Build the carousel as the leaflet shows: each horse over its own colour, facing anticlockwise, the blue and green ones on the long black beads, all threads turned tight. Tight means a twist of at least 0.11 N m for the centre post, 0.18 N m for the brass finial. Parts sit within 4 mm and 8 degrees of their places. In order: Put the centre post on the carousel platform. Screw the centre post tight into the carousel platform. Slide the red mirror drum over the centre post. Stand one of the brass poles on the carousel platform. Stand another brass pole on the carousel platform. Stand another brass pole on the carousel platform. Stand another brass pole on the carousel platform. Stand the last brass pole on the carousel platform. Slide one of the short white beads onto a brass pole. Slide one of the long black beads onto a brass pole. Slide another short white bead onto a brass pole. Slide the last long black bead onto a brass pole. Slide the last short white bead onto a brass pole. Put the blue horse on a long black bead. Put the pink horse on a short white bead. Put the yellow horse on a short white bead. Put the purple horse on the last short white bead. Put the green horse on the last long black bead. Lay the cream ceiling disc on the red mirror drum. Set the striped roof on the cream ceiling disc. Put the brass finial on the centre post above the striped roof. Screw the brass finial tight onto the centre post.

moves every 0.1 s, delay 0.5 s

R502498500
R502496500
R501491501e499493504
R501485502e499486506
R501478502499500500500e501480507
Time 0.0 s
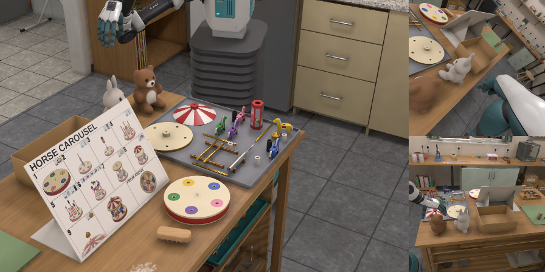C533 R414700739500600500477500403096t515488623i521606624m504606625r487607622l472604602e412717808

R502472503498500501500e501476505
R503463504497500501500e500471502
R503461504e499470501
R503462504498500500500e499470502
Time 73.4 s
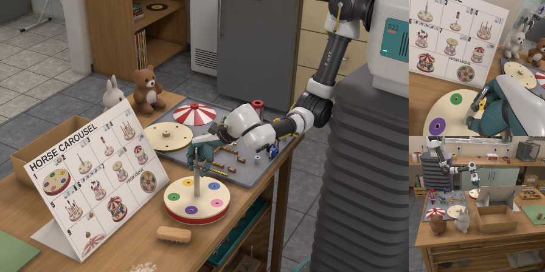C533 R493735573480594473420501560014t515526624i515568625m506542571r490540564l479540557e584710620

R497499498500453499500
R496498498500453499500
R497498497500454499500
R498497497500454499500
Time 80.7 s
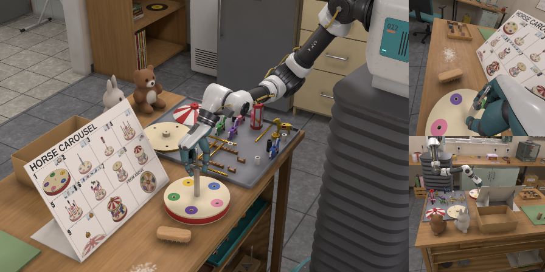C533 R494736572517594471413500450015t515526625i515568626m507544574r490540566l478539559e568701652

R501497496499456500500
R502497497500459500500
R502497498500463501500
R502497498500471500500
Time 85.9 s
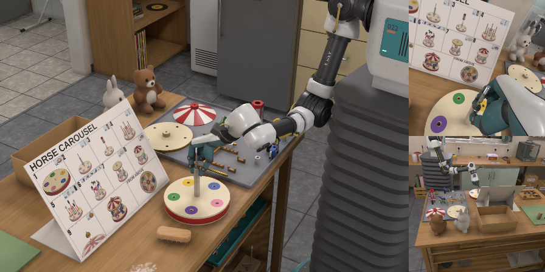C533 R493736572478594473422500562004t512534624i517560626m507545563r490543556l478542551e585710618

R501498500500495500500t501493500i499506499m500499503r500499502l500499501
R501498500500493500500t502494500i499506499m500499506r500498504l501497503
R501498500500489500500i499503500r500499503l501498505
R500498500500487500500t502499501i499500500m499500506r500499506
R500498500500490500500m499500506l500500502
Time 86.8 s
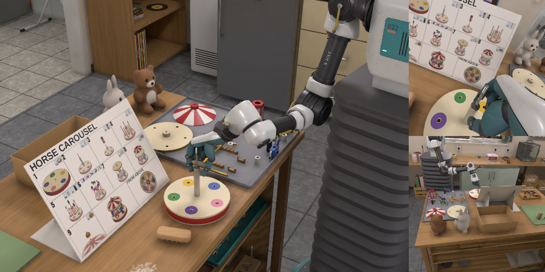C533 R494736573482594471415500553015t514526624i516568625m507544568r490541559l479539554e585710622

hold
hold
R500499500
R499499499
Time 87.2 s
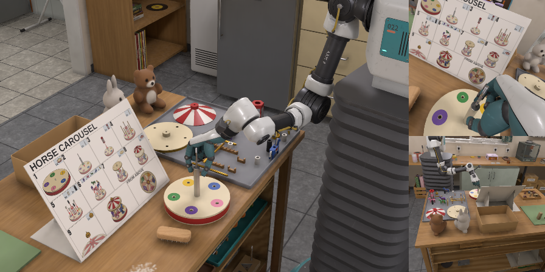C533 R494735573485594470411500545015t515526625i515568626m506544573r490540566l478539559e584710625

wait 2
R501499500
hold
Rt500506500i500494500
R502499500
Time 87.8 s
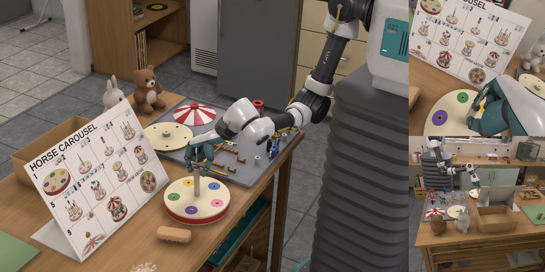C533 R493736572485594470411500545015t515526625i515568626m506544574r490540566l478539559e584710625

R502499500500501500500t500506500i500494500
R502498500t500506500i500493500
R501498500500502500500t500502499i500498499
R501498500500503500500t501513496i502487496m500500499r500500499l501500499
R502499499500506500500t502524491i504477490m500500497r500500497l501500497
R502498499500511500500t504531486i506470485
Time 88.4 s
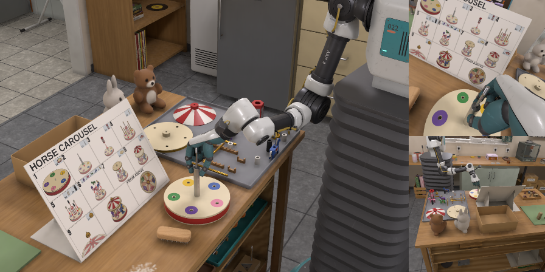C533 R493736573485594470411500545008t515531625i515563626m506544574r490540566l478539559e584710625

R502498499500514500500m500500497r500500497
R502498499500516500500t504531486i506470485m500500497r500500497l500500498
R502498499500516500500m500500497l501501498
R502498499500516500500m500500497r500500497l501501498
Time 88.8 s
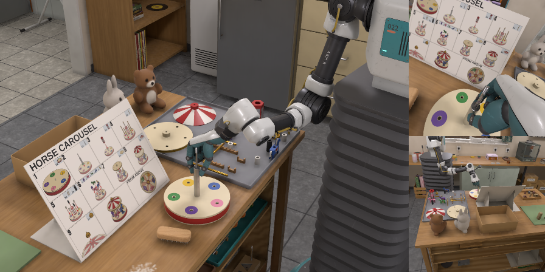C533 R493736573484594470413500548005t515532625i515560626m506544574r490540566l479539559e584710624

R502498500501513500500t507530487m500500497r500500497l500501498
R502498500501509500500
R502498500500505500500t509530487m500500497r500501497l500500498
R502498501500503501500
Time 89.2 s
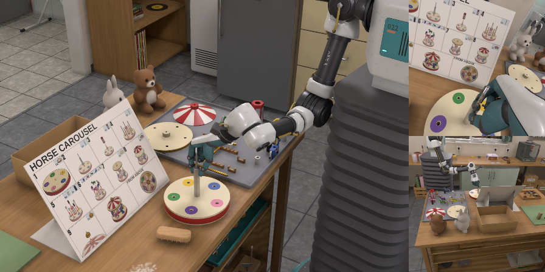C533 R493736572478594474425501566003t512534624i516560625m506544569r490540561l479540555e585710617

R502498501500503501500t511530487m500500497l500501498
R502498501500503500500i505470486m500501498r499501499
R502498500500503500500
R502498501501503500500
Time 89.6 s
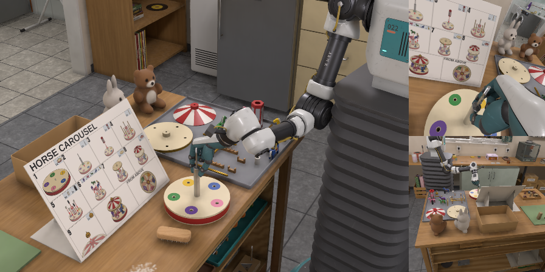C533 R493736572475594478434500576003t511534624i516560625m506544567r491540559l479541553e584709613

R502498501501503500500t512530487r500502499
R502498501500503500500
R502498500500503500500
R502498500500503500500
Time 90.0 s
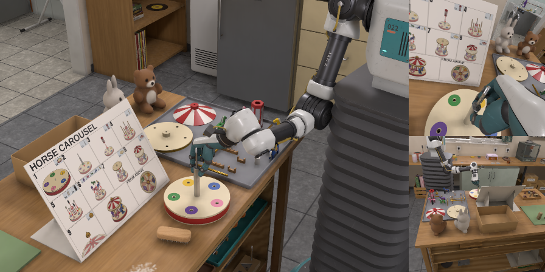C533 R493736572474594478437501578003t511534624i517560626m506545563r490542557l478541551e584708612

R502498500500503500500t513530486
hold
Rt514530486
hold
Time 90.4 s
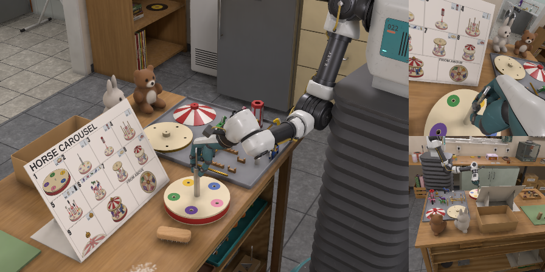C533 R493736572473594479440500580003t511534624i517560626m506545563r490543556l478541551e584708611

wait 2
R501498500t514530486
hold
R501497500
hold
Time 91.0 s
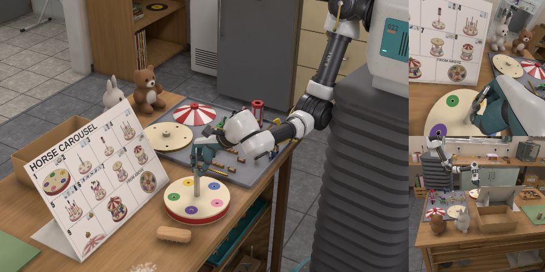C533 R494736572473594480442500582003t512535624i516560626m506545563r490543556l478541551e583708610

Rt514530486
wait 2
R501497500500500501500t508516495i502484494
R501497500500499501500t499500500i500499500
R500497500500497500500t500498500i500502500
R500497500500496500500t501496500i500504500
R501498500500495500500t502493500i499507499m500500502r500499502l500499501
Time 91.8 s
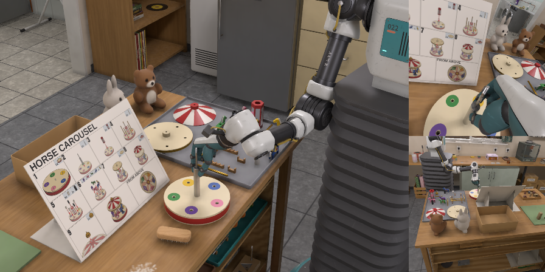C533 R494736572473594480442500582003t512534624i516560626m506545563r490543556l478541551e583708610

R501499500500494500500t503494500m500499506r500496504l500498505
R501499500500490500500t502496500i499503500m500499504r500499505l500499504
R501499501500487500500t502499500m500499507r500499503l500499503
R501498501500489500500t501501500r500501504l501499504
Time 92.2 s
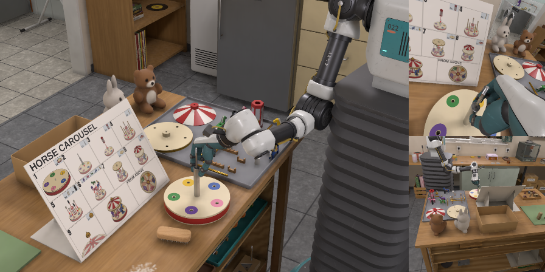C533 R493735572473594480440500580007t511532624i516562626m506545563r490543556l478541551e584708611

Rm500500505l501499504
Rr500501503
Rm500500502r500500502
Rl500500501
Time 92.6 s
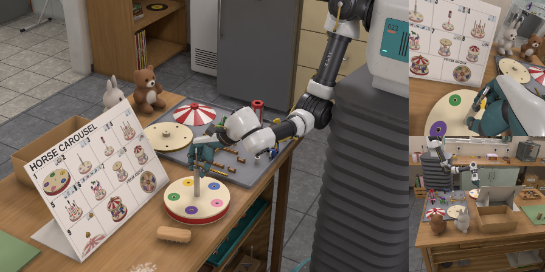C533 R493735572476594476430500571016t514525624i515568626m506544569r490541560l478540555e584709615

hold
Rr500499501
R501500500
hold
hold
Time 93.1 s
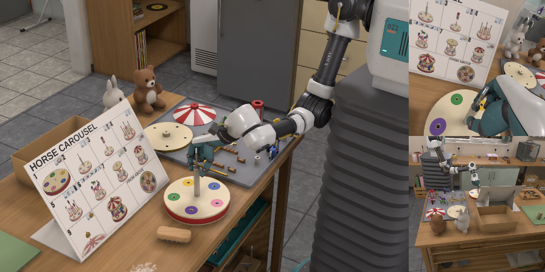C533 R494735572477594475427500568014t515526624i515568626m506544574r490541565l479539559e585709616

hold
Rt500504500i500493499
R501498499
R501498499500501500500t500504500i500494500
Rt500503500i500496500
R501498500500503500500t500503500i500501500
R502498500500505500500t500499500i500499499
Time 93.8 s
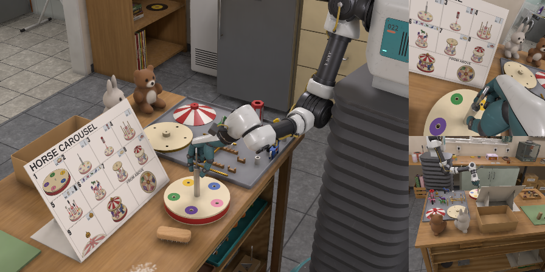C533 R494736572477594475427500568014t515527624i515568626m506544574r490540566l479539559e585709616

R502498499500509500500t501510497i502487496m500500499r500500499l500500499
R502499499500512500500t502521492i504476491m500500497r500500497l501500497
R501499499500515500500t504529488i506470486
R502498498500516500500m500500497r500500497l501501497
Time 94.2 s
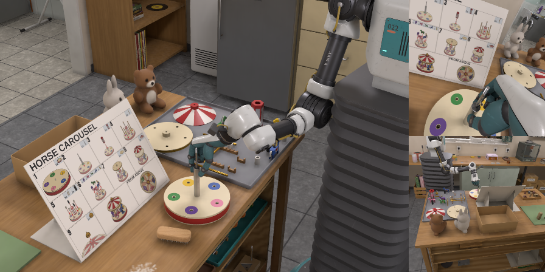C533 R493736572477594475427500569007t515531624i515562626m506544574r490540566l479539559e584709616

R502498498500516500500m500500497r500500497l501501497
R502498498500515500500m500500497
R502498499500511500500m500500497r500500497l500500498
R502499500501507500500
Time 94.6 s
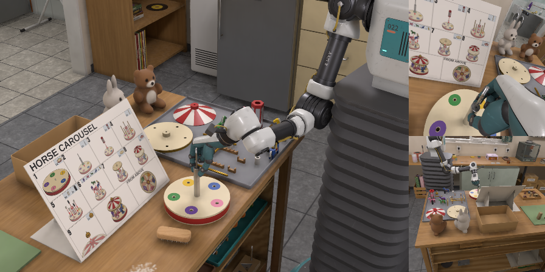C533 R494736572474594478437501578004t514533624i516560625m506544572r490540564l479539558e584708611

R502499500501504500500t509527489m500500497r500501497l500500498
R502499500500503500500
R502499500500503500500m500500497l500501498
R502499500500503500500m500500497r499501499
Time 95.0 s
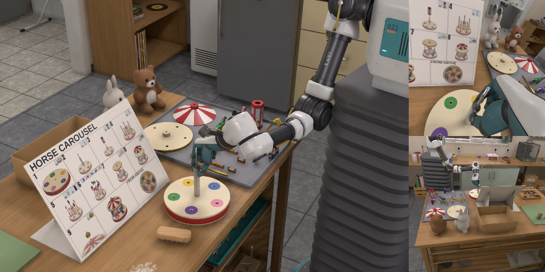C533 R493735572470594484453501588003t512533623i516559625m507544569r490540561l479540555e582706607

R502499500500503500500
R502499500500503500500
R502499500500503500500t510527488m500501499r500501499l500501499
R502499500500503500500
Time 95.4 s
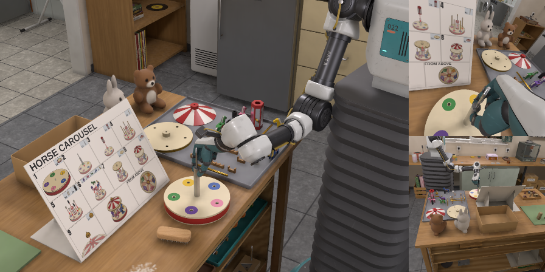C533 R493735572469594486460500592003t511534623i516559625m507544566r491541557l479540552e581705604

R502499500500503500500t511527489r500501499
R502498500500503500500
hold
Rt512527489
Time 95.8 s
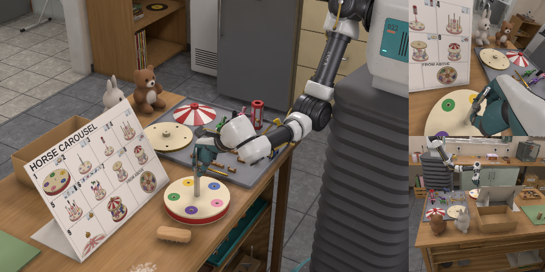C533 R493735572469594487463500593003t511534623i516559625m507544563r490542557l478541551e580705604

hold
hold
Rt507514496i502485495
R502498500501499500500t499500500i500499500
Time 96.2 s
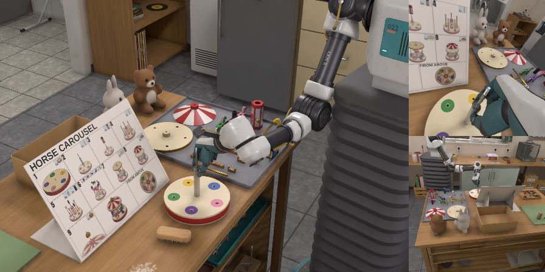C533 R493735572468594488466501594004t511534623i516559625m507545563r490543556l478542550e580704603

R502498500501497500500t500498500i500502500
R502498501500496500500t500496500i500504500
R502498501500495501500t502494500i500505499m500500502r500499502l500499501
R501498501500494501500t503495501i499505500m500497504r500497503l500499503
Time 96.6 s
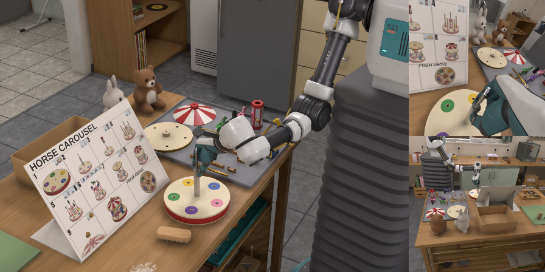C533 R493735572468594488467501594004t511534623i516559625m507545563r490543556l478542550e579704603

R500498500500490500500t503497501i499503500m500498507r500498506l501498506
R500498500500487500500m500499507r500499504
R501498501500490500500t502500500m500501506l500500502
Rt501500500r500501504l500500502
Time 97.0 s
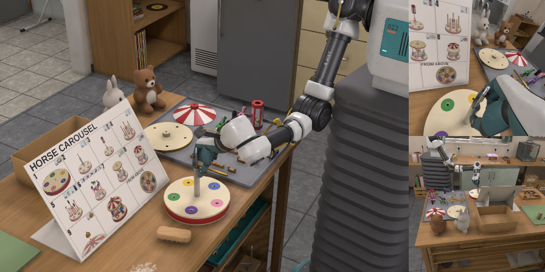C533 R494736572469594487463500593009t511531623i516563626m507545563r490543556l478542550e580705603

hold
Rm499500502r500500502
Rr500500502l500500502
Rt501504500i500495500r500499502
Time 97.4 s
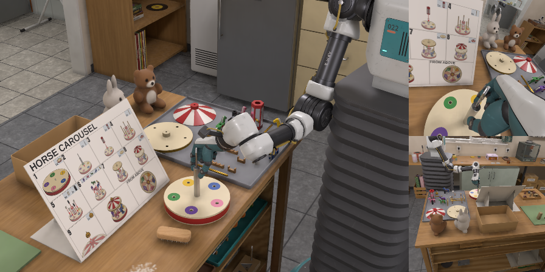C533 R494735572471594483450500587014t514526624i515567625m507543570r490540561l479539556e582706607

R500499499l501500502
Rt500504500i500495500
Rt500503500i500495500
R501498500500502500500t500503500i501495500
R502498500500503500500t500503500i500499500
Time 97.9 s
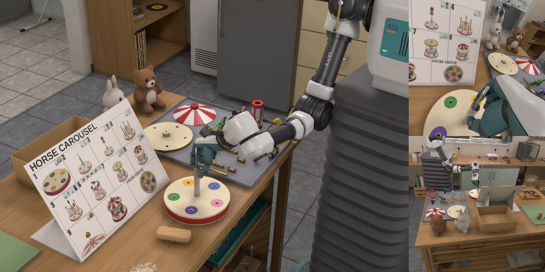C533 R494735572471594483449500586014t515526624i515567625m506543574r490541565l478539558e582707608

R502498499500507500500t501505499i501493498r500500499l500500499
R502499499500511500500t502517494i503482493m500500497r500500497l500500498
R501498499500514500500t503527489i505471487l500500497
R502498499500515501500t503528487i505470485m500500497r500500497
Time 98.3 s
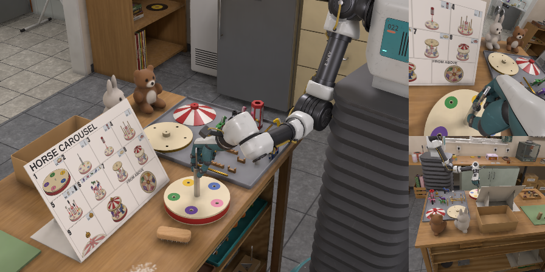C533 R493736572471594483449500586007t515531624i515562626m506543574r490540567l479539560e582707608

R502498499500516501500t503521492i503477490m500500497r500500497l501500497
R502498499500516500500t503512496i501486494m500500497r500500497
R501497499500514500500t503510497i499487495m500500497r500500497l501501498
R501498500500509500500t505513495i497484493m500500497r500500497l500500498
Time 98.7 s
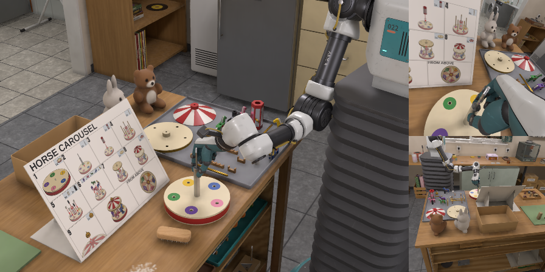C533 R493736572470594485457500590005t515532624i516560626m506544573r490540565l479539559e581706605

R503499500500505500500t507517494i501481492m500500497l500500498
R504498500500503499500t507520493i503479491m500500497r500501497l500500498
R505498500500503499500t506523491i504477490m500500497l500501498
R504498500500503500500t506526489i503474487
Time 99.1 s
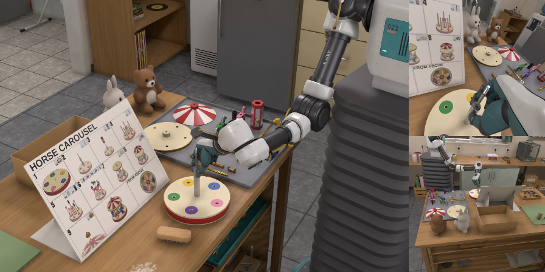C533 R494736572467594492477500597002t514534623i522559626m506544569r490540562l479539555e578702600

R503498500500503500500t504523491i499477489m500501498r499501499l500501499
R505499500500502499500t502522490i504477489l500501499
R506498500500502499500t497519491i504480489r499501499
R506497500500503500500i504479489r500501499
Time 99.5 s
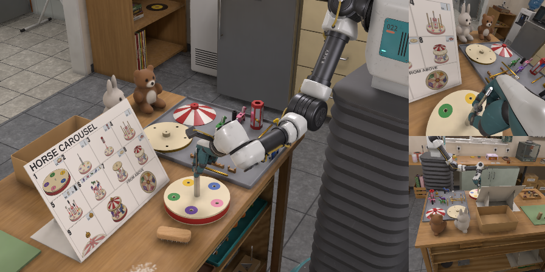C533 R493736572466594495487500599002t516534623i522557625m506544565r491540558l479540553e576700597

R505497500500503500500t493491503i498505503m500499512r500499509l501498509
R504497500500503500500i499504503
Rt494492503i499502502r500499508
Rt498503500i500499499l500500502
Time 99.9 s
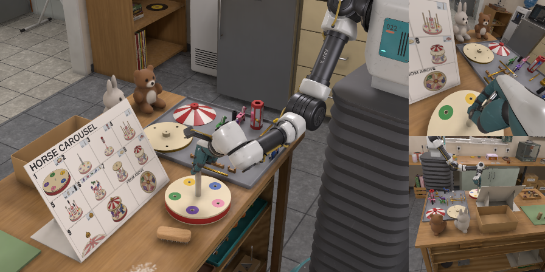C533 R492736572466594496490500599000t521542621i517551622m506544563r490541557l478541551e575700597

Rt501519494i502487494m500500498r500500499l500500498
Rt503529488i504477488m500500497r500500497
Rt503530486i506474486m500500497l501500497
Rt500519492i503483492
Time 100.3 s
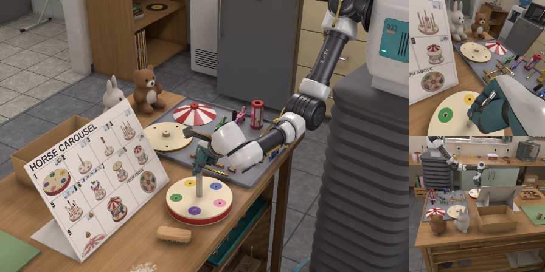C533 R493735572466594498494500600000t518536623i517554625m506543572r490540563l479539558e574699596

R505498501t499504499i500497499m500500501r500500501l500500501
R506498501500498500500t499496501i500504501m500500502r500500502
R506498501500496500500t498493501i498508501
R505498501500492499500t497488501i498515501l500500501
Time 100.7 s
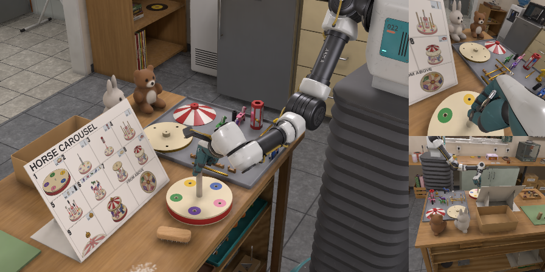C533 R493736572466594498495500600000t519540623i517551624m506544572r490540564l479539558e574699596

R504499502500477499500t495487501i498516501m500500501r500500501l500500501
R502499503500461500500t495489500r500500501
R500499504500451501500t497496500i499503500
R499498504500448501500t499500500i500499500
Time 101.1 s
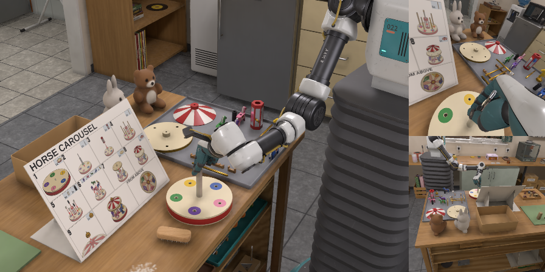C533 R493735572466594498494500600000t520539623i517552624m506544572r490540564l479539558e574699596

R498498503500449501500t500502500i500498500
R498498502500451500500
R499497500500462500500
R500498500500474500500t500502500
